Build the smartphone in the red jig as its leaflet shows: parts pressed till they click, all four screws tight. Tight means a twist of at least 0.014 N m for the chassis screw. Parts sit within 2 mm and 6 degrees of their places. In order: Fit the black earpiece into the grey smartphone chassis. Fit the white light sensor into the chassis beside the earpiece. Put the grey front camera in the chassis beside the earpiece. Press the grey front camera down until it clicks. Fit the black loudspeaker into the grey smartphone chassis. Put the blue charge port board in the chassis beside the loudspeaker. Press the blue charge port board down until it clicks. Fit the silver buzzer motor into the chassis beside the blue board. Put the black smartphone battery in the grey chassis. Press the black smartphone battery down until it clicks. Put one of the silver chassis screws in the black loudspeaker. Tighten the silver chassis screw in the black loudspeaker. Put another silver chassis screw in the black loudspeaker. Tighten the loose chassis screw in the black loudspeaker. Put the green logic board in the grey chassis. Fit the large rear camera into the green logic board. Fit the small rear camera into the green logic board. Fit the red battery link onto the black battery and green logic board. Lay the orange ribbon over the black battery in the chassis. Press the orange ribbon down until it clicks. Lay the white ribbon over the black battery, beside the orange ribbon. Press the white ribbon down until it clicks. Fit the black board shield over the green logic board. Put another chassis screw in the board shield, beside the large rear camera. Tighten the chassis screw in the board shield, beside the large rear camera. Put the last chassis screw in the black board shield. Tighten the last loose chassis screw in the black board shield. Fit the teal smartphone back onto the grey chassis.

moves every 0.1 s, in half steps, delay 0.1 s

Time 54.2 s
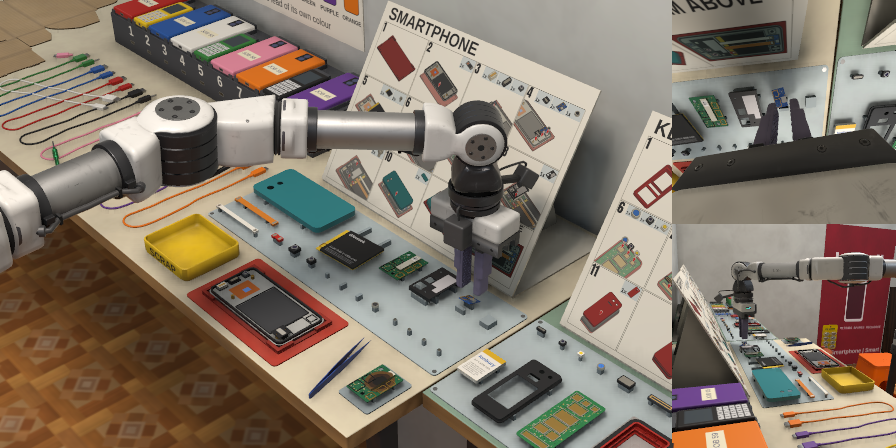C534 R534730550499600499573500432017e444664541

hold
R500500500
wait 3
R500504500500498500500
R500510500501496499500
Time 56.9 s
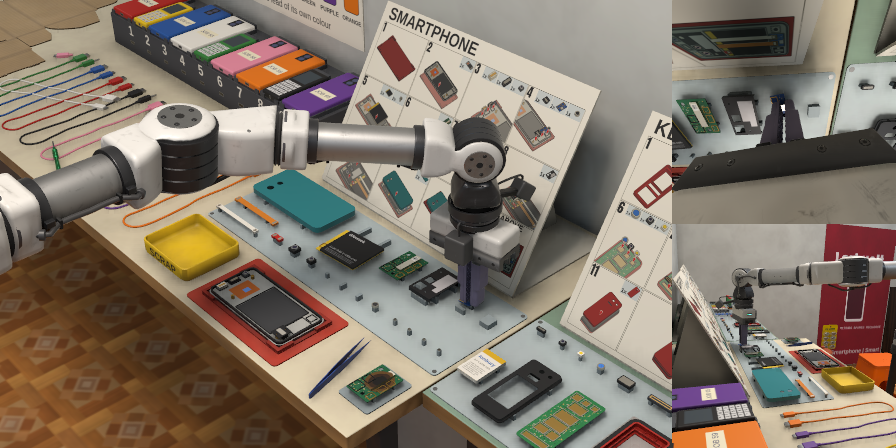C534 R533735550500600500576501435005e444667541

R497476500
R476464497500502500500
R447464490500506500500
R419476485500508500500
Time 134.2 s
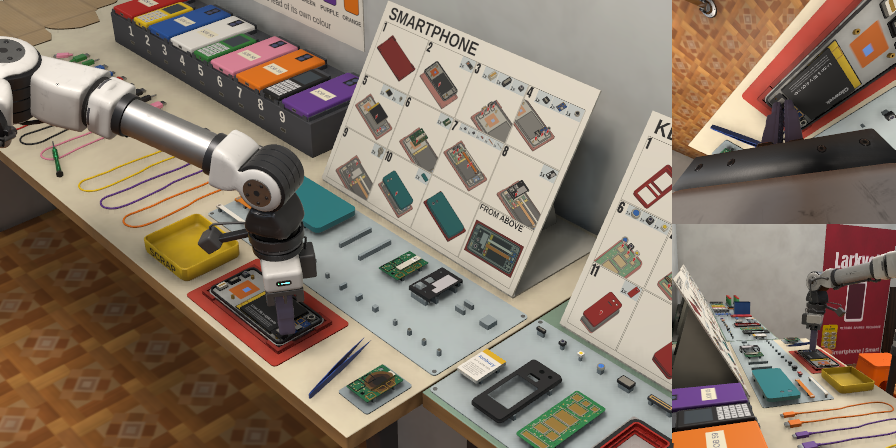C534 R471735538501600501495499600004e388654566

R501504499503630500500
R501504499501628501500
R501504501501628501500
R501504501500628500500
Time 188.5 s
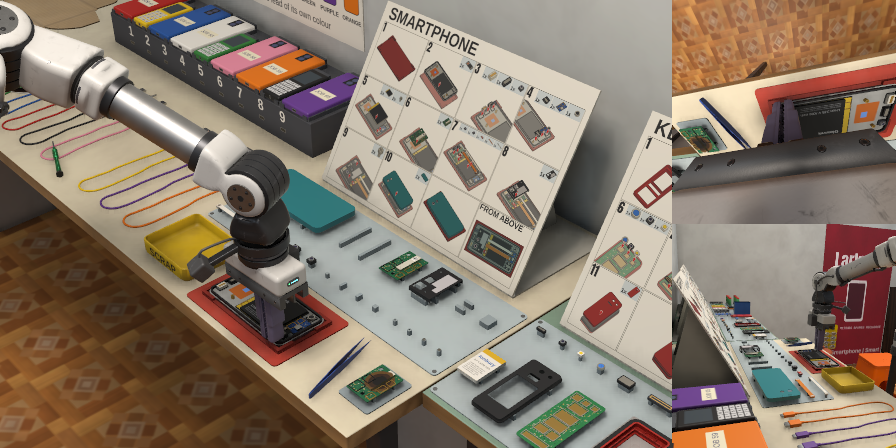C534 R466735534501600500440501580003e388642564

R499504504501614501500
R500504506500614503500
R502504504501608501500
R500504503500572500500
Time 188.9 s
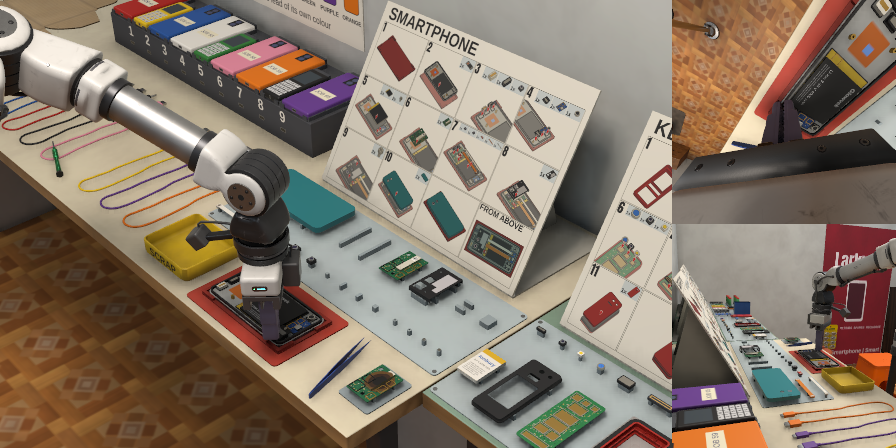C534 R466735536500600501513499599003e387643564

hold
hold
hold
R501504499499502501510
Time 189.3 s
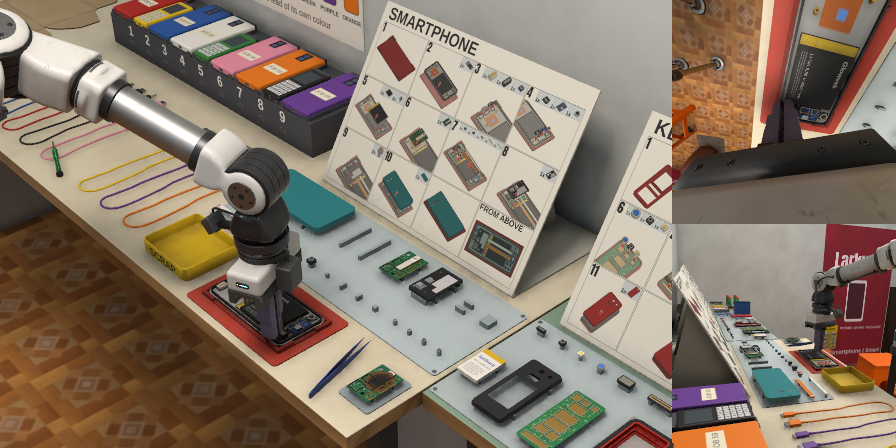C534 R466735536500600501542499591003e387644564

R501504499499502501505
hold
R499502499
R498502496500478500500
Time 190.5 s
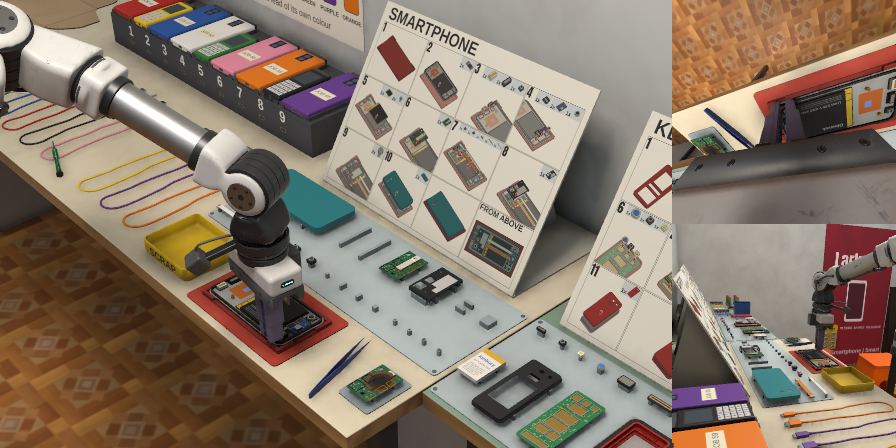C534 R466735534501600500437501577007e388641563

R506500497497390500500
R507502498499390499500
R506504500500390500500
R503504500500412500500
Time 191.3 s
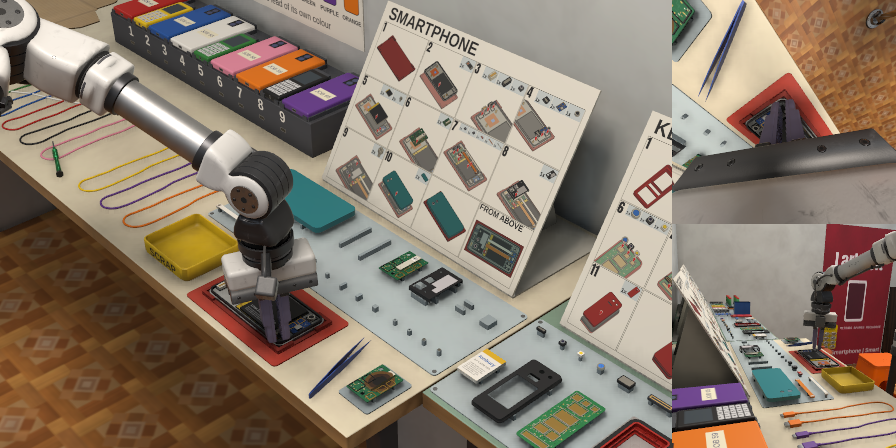C534 R468735534502600500404502472007e390639563

R499504499499500499497
hold
hold
hold
R500504500499502501500
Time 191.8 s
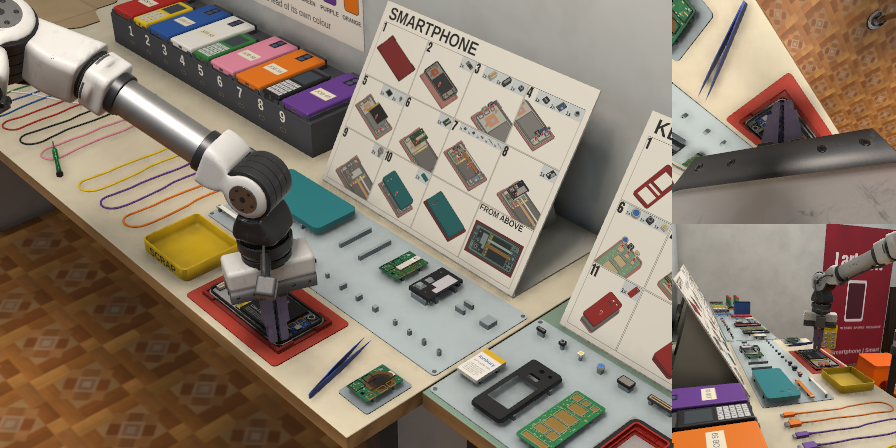C534 R468735534502600500404502471003e390639563

hold
R499504499500524500500
R496504499500566500507
R494504497501598501500
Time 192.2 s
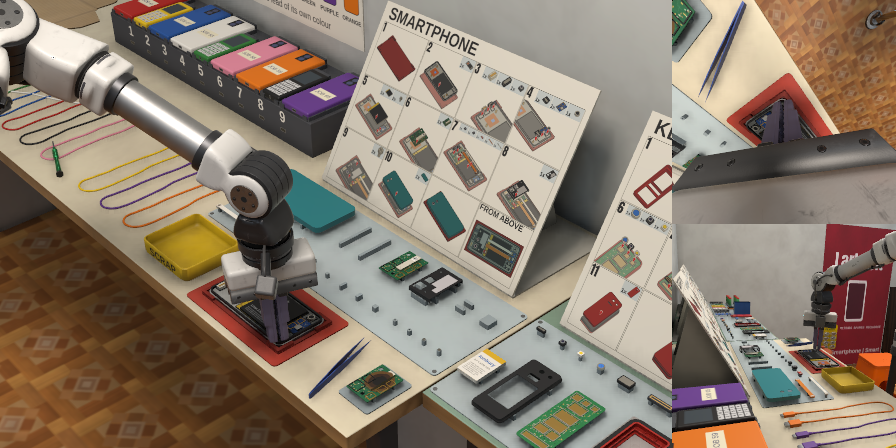C534 R468735534502600500403502476003e390639563

R493504499501612501500
R494504500501614501500
R494504503500614500500
R494504503499614501500
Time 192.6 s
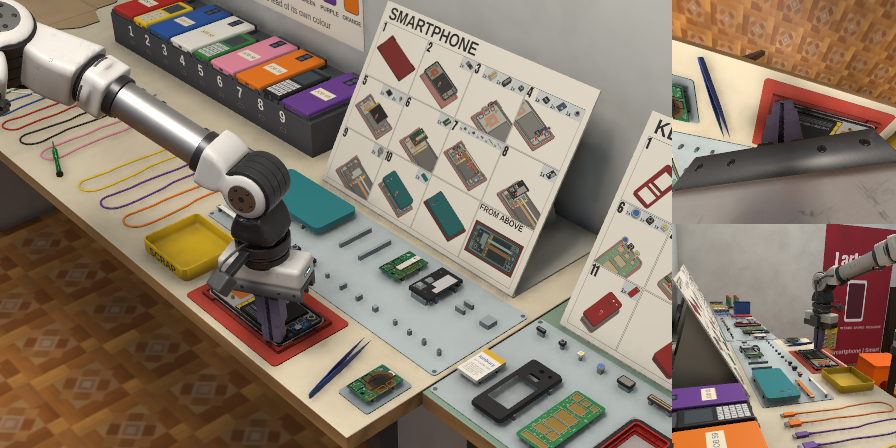C534 R467735534501600500410501544003e389641563

R496504504501614501500
R497504506501614501500
R499504504501614501500
R500504506500614500500
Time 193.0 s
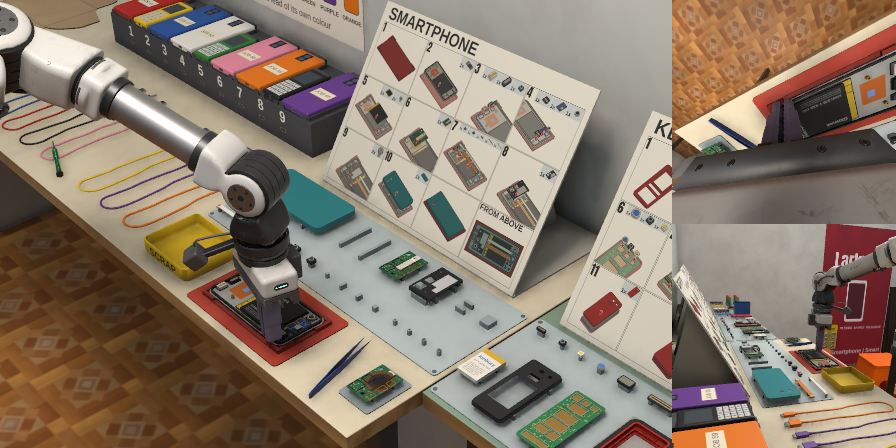C534 R466735535500600500466500594003e388642564

R502504504500614500500
R502504504500590500500
R501504501501550501500
hold
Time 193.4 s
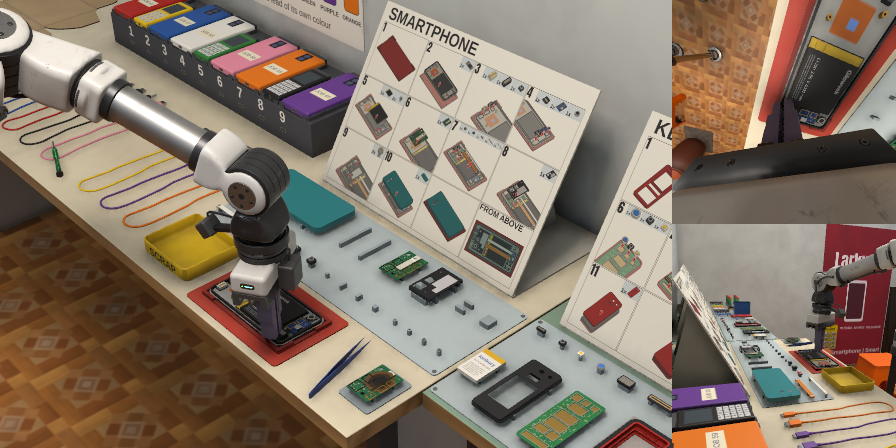C534 R466735536500600501540499592003e387644564

hold
hold
R500504497499502501510
R500504497499502501505
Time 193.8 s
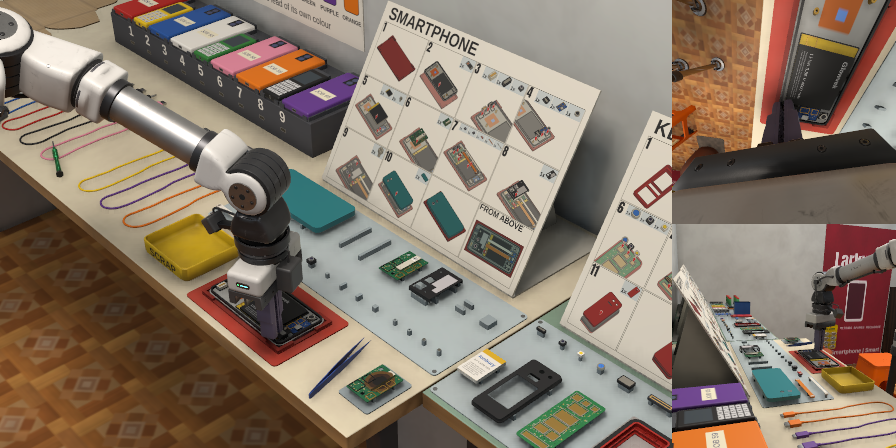C534 R466735536500600501542499591003e387644564

hold
R501504499499502499500
R500502497499478499500
R498502496499438499500
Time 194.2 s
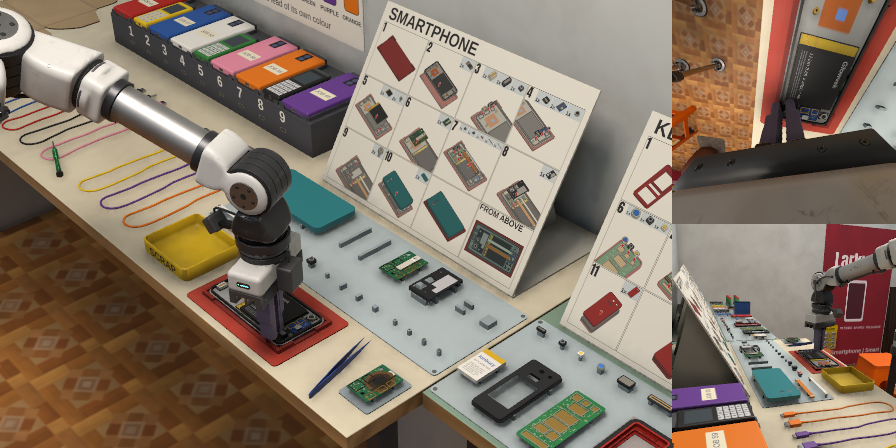C534 R466735536499600501543499590007e387644564

R500502494499404499500
R500500494499392499500
R501498493497390500500
R501498493497390500500
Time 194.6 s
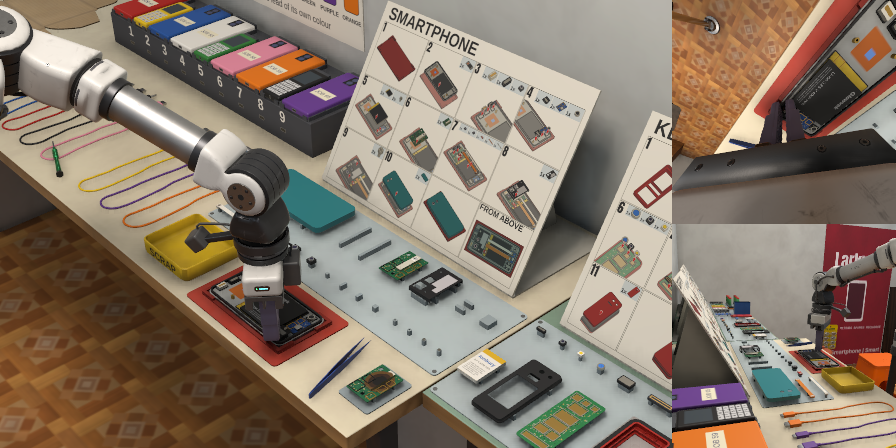C534 R466735535500600500489500599007e387643564

R504498496499388499500
R504500496500388500500
R506500497500388500500
R506500497499390499500
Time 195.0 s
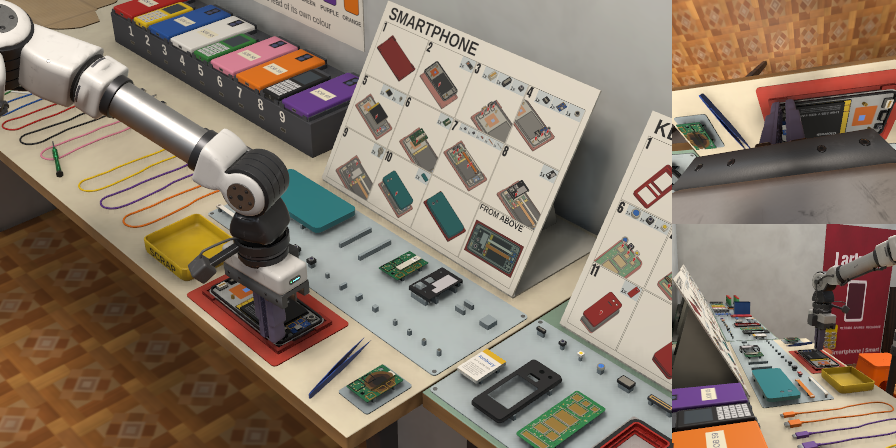C534 R467735534501600499417501556007e389640563

R506502500499390499500
R506504500499390499500
R506504500499412499500
R503504497499452499500
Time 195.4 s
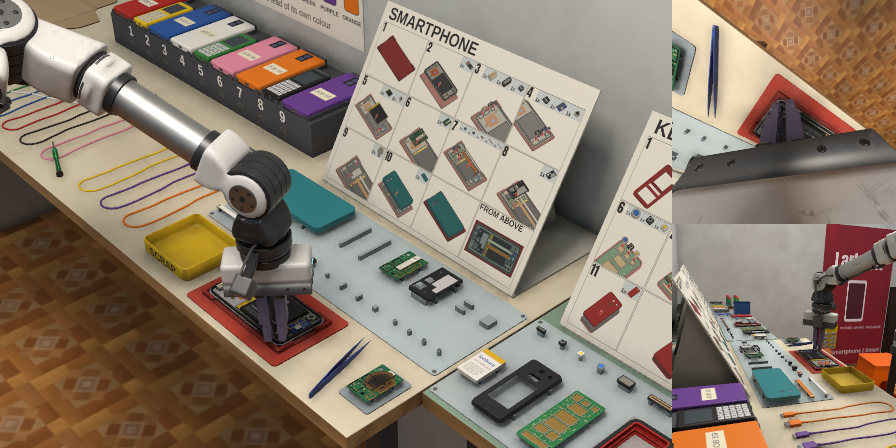C534 R468735534502600500400502493007e390639563

hold
R499504499
hold
R499504499499502501497
hold
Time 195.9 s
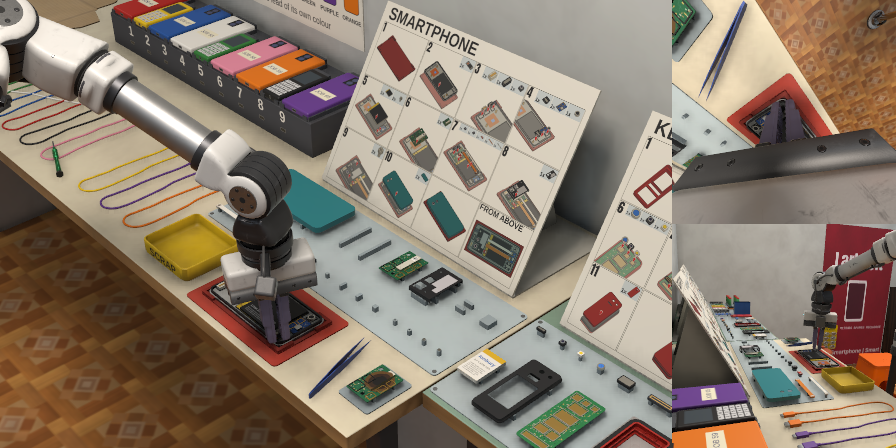C534 R468735534503600500404502472007e390638562

hold
hold
hold
hold
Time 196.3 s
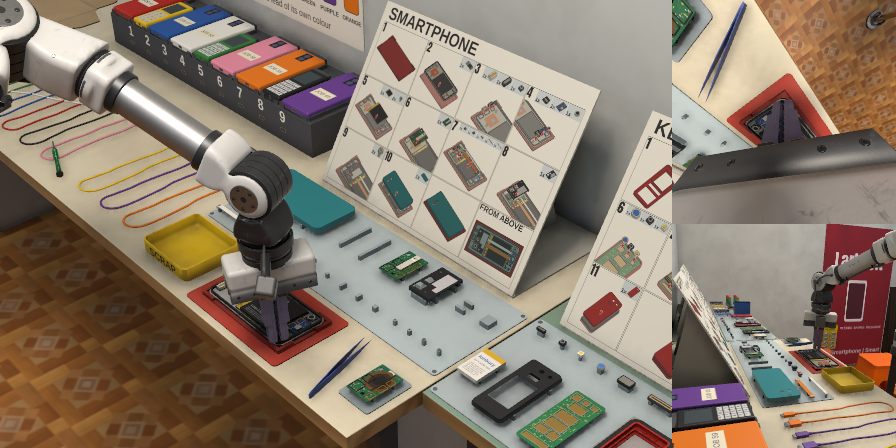C534 R468735534502600500404502472003e390638562

hold
hold
R499504499500508500507
R497504500500542500500
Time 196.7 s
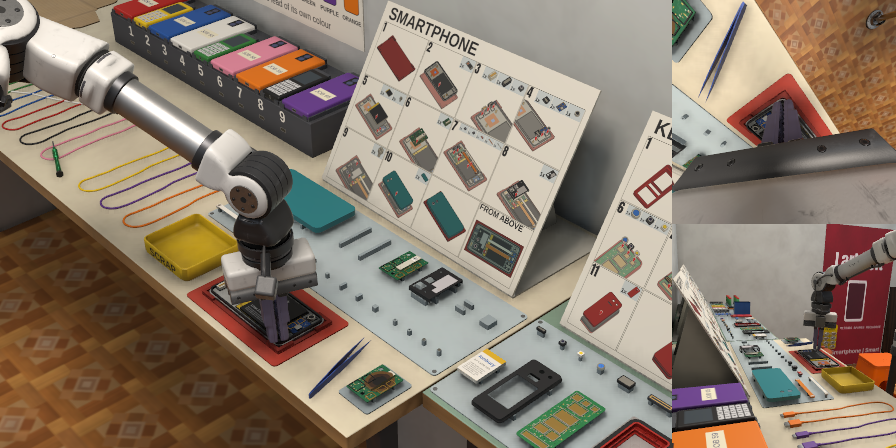C534 R468735534502600500404502472003e390638562

R496504499501582501500
R494504500501608501500
R493504502501614501500
R494504503500614500500
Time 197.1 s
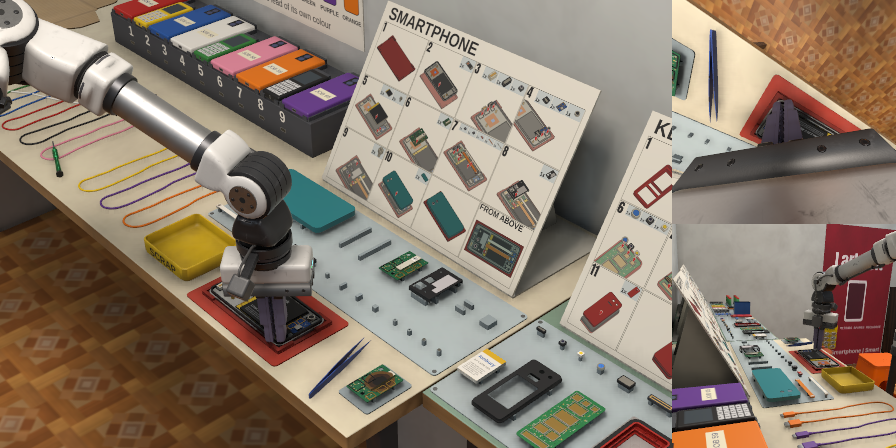C534 R467735534501600500401501517003e390639563

R494504503501614501500
R496504504501614501500e492520506
R497504506501614501500
R497504506499614501500
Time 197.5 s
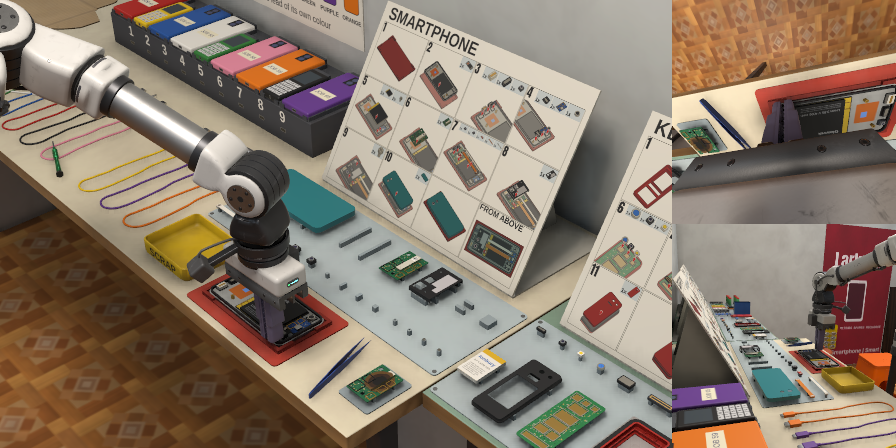C534 R466735534500600500449500586003e388642564

R500504506500614500500
R500504506501614501500
R502504504501606501500
R503504503500570500500
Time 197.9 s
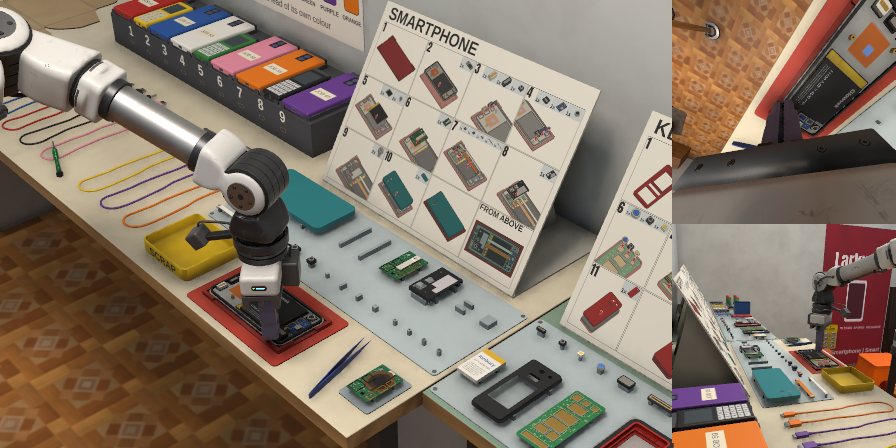C534 R466735536500600500513500599003e387644564

R501504499500532500500
R501504499
hold
hold
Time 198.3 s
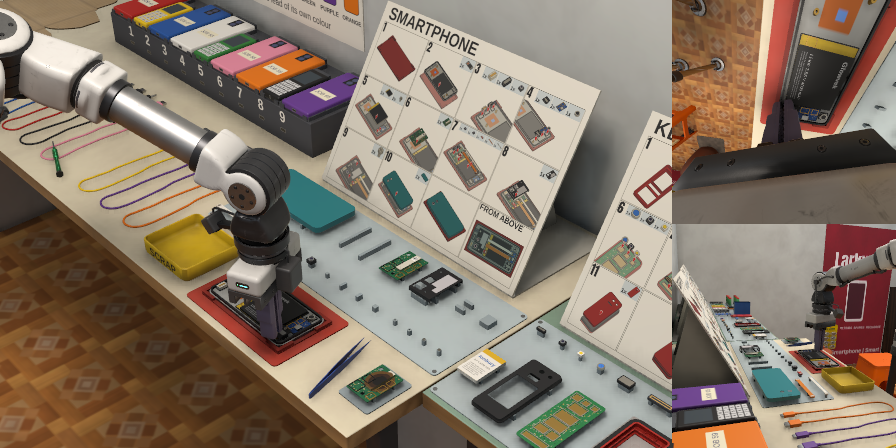C534 R466735536500600501543499590003e387644564

R501504499499502499510
R501504499499502499505
hold
hold
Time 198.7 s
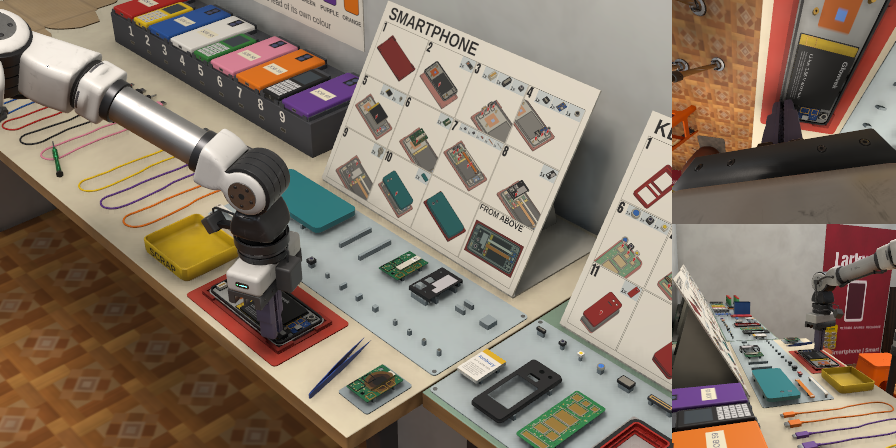C534 R466735536500600501543499590003e387644564

R500502497499478501497
R498502496499436501500
R500502494499404499500
R500500494499392499500
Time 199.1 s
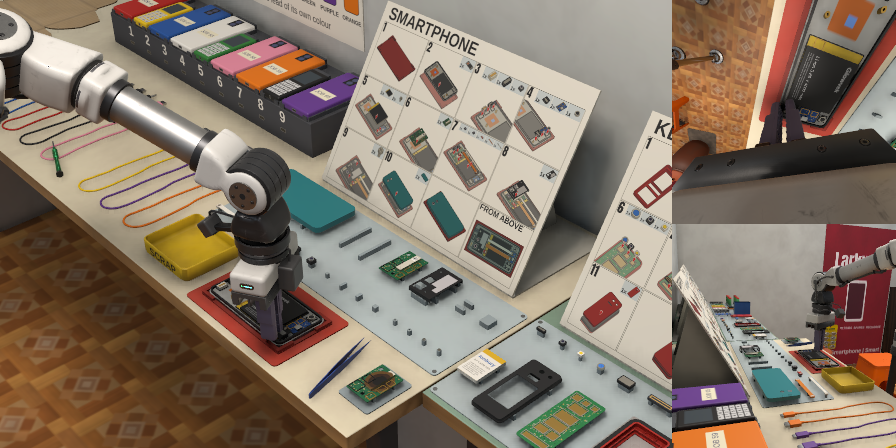C534 R466735536499600500526500597009e387644564

R500498494499390499497
R503498494497388500500
R503498494499388499500
R504500496500388500503
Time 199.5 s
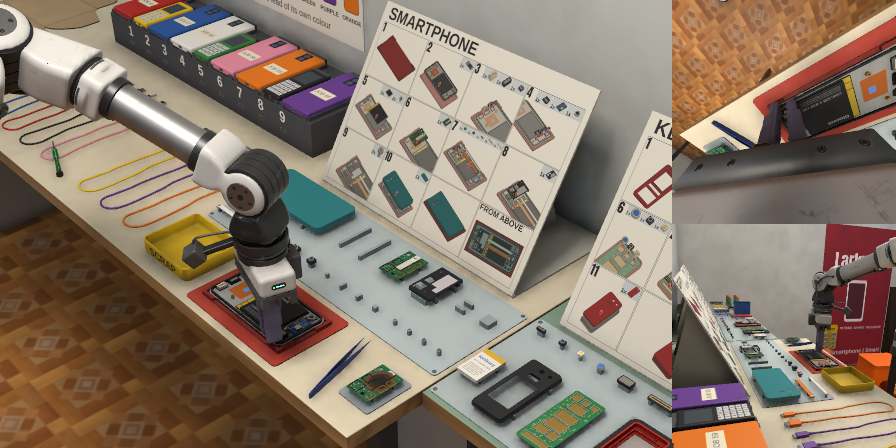C534 R466735534500600499444501583005e388642564

R504500496500390500500
R507500498499390499500
R506502500499390499500
R506504500499388499500
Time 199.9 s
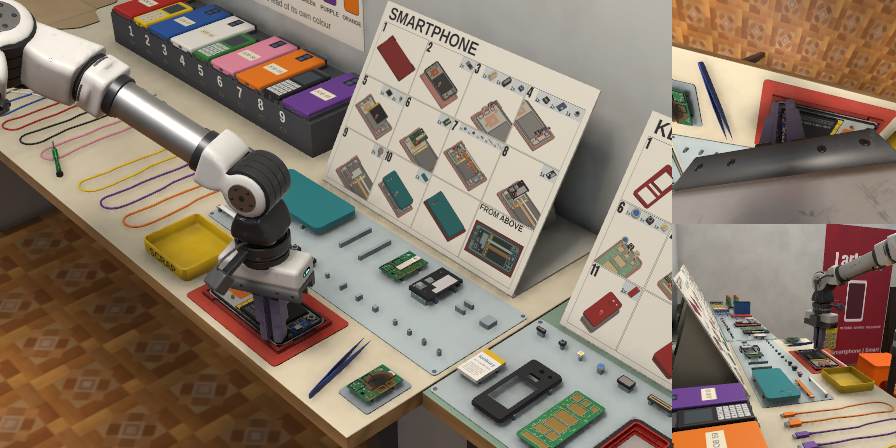C534 R467735534501600500405501530007e389640563

R506504500499412499500
R503504500499452499500
hold
hold
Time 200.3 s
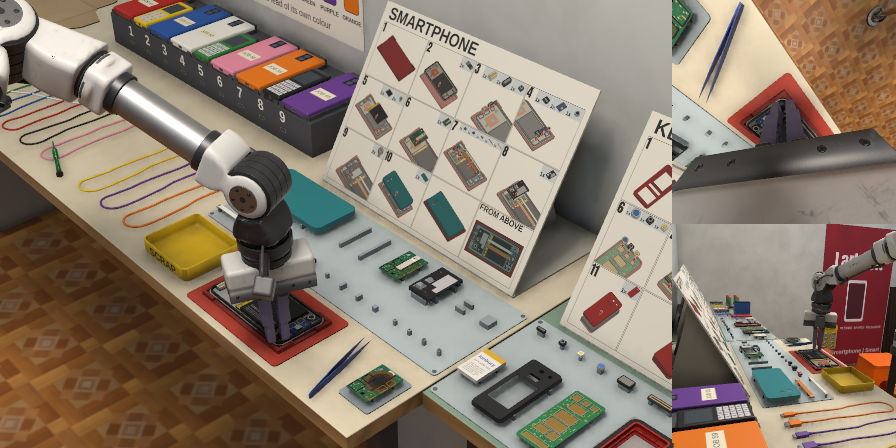C534 R468735534502600500404502472007e390638563

hold
R500504497499502501497
hold
hold
hold
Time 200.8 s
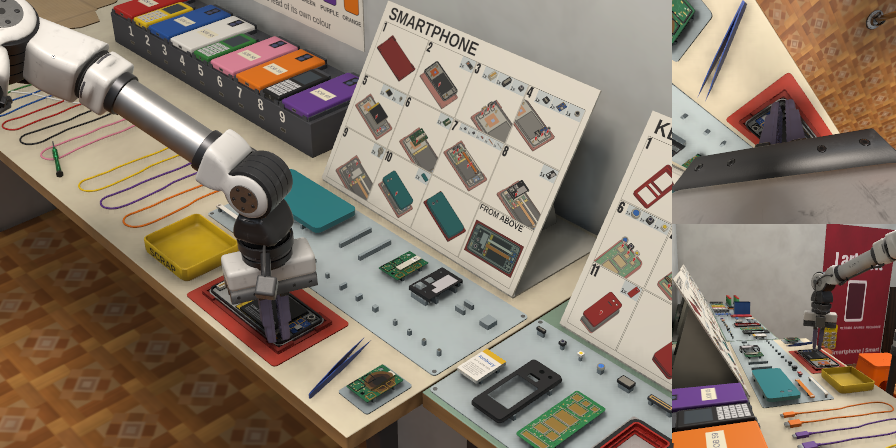C534 R468735534502600500404502471007e390638562

hold
hold
hold
hold
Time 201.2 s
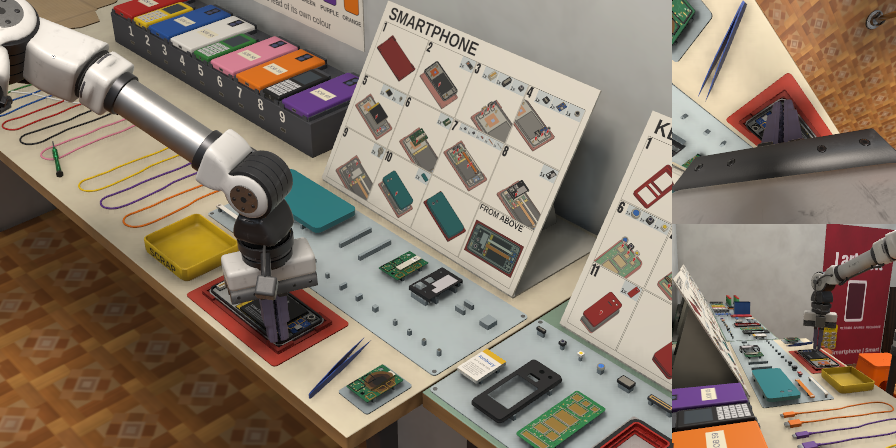C534 R468735534502600500404502471003e390638562

R499504499500524500500
R496504499500564500500
R494504497500598500500
R493504499501612501500
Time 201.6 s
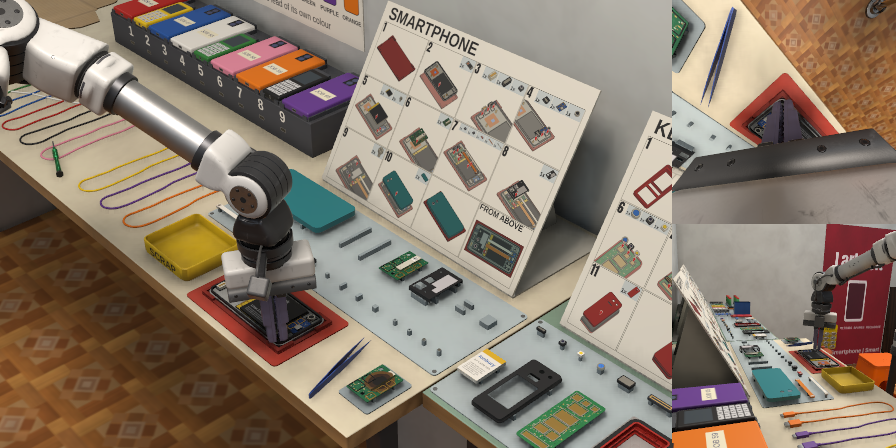C534 R468735534502600500401502489003e390639563

R494504500501614501507
R494504503501614501500
R494504503499614501500
R496504504500614500500
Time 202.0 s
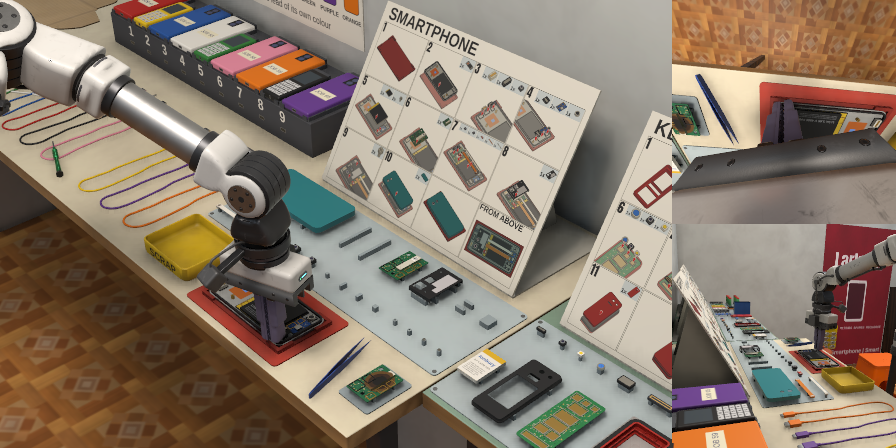C534 R467735534501600500420501560003e389641563

R496504504501614501500
R499504504501614501500
R500504506501614501500
R502504504500614500500
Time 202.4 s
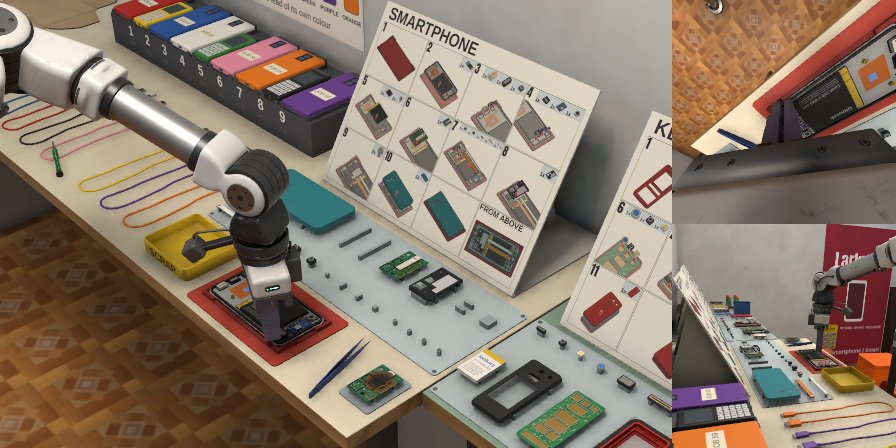C534 R466735535500600500484500599003e388642564

R502504504500592500500
R501504501500550503500
hold
R500504497500504500500
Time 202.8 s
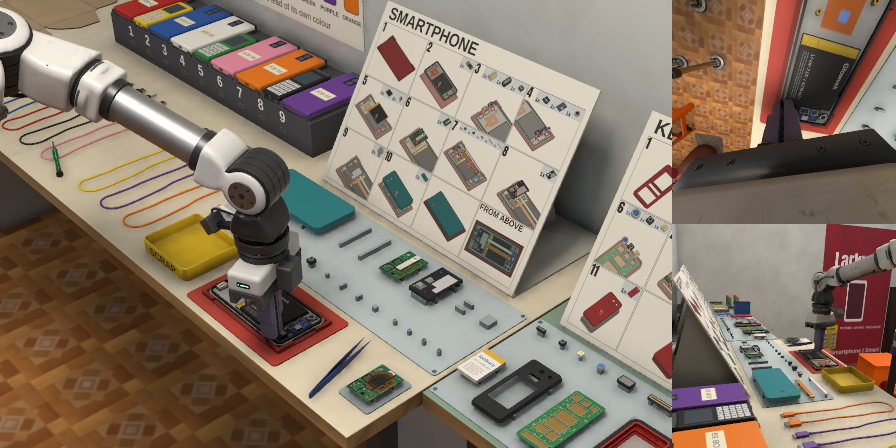C534 R466735536500600501542500591003e387644564

hold
hold
R500504497499502501510
R499504499499502501505
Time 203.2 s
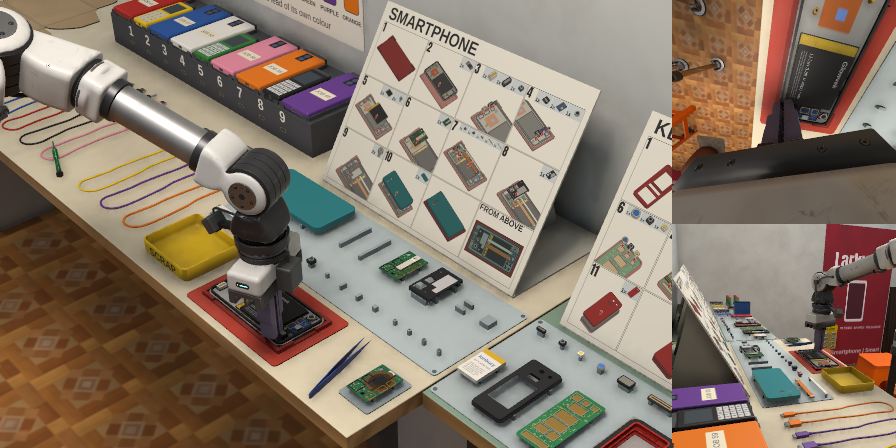C534 R466735536500600501543499590003e387644564

hold
hold
R500504497
hold
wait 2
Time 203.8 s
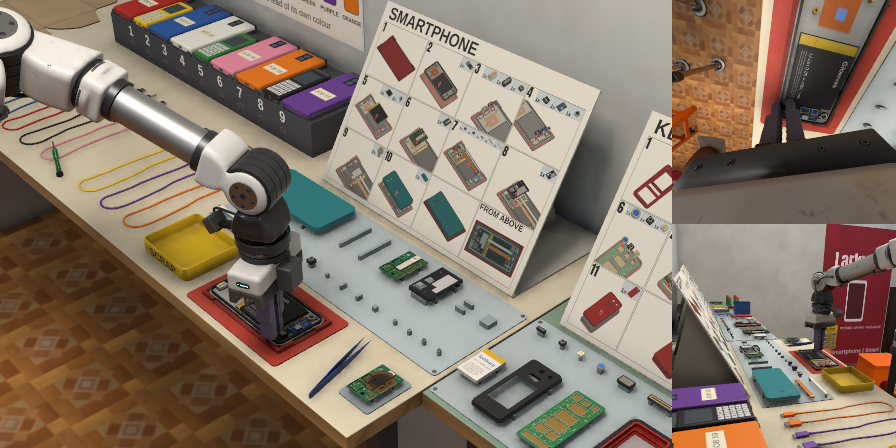C534 R466735536499600501543500590007e387644564

hold
R498500496499458499500
R498498493499416499500
R500498494499392499500
R501500493497390500500
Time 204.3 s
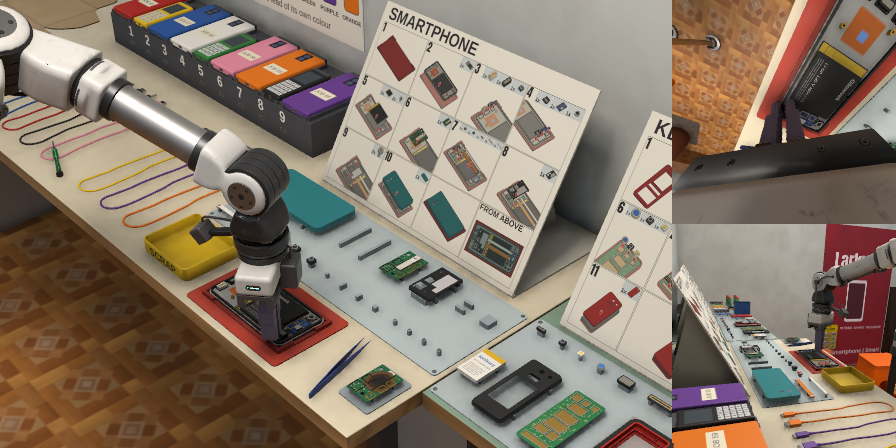C534 R466735535500600500508500600007e387643564

R503500494497388500500
R503500494499388499500
R504500496500390500500
R504500496500390500500
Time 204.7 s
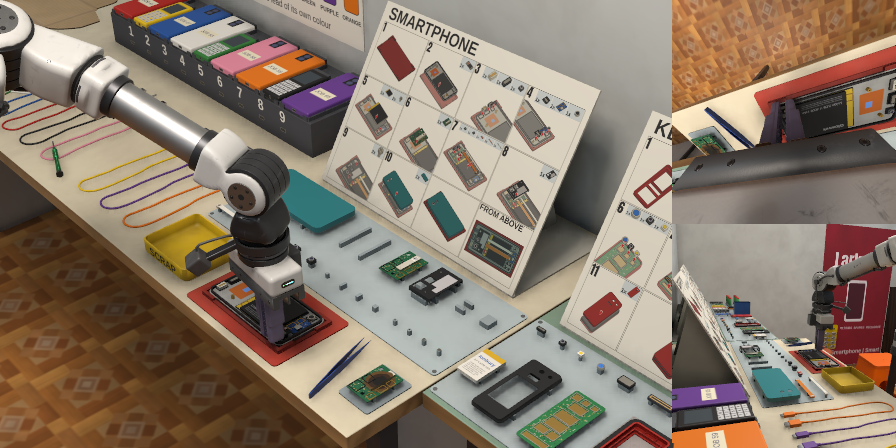C534 R466735534501600499436501577007e388641563

R506500497499388499500
R504500498499388499500
R506502500499390499500
R507504501499396499500
